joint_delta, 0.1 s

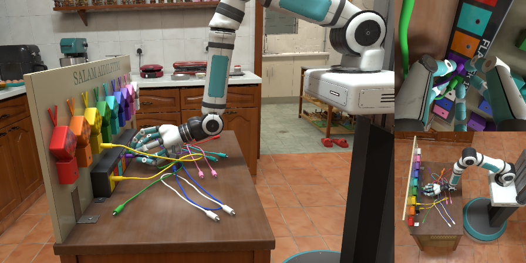R joints 1 59 113 -2 -62 37, 715 -2 853, 94 1 -35, 29 -59 76, 33, tips 0 -24 147, 23 -8 147, 14 20 147, -14 20 147, -26 -9 147. Torso joints 722. Base. Camera 515 908 1184, 1 -96 -28, -100 0 -4

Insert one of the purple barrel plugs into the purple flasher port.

R503432579495537473499t500499500i500500500m500500500r500500500l500499501 B500500500
